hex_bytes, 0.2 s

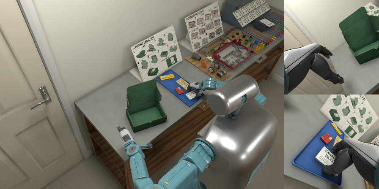R 366 1311 1109, 0 100 0, -54 0 84, 51, tips 16 14 124, 21 80 125, 4 80 125. L -82 1155 663, -6 91 40, 53 37 -76, 85, tips 15 3 124, 21 -96 125, 4 -97 125. Base. Camera 1336, 0 76 64, 100 0 0

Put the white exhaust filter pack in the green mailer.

85D7DF6E78007FF7C99FC8008008008008008008008008008008008008008008001E4800800800800800800800800800800800800
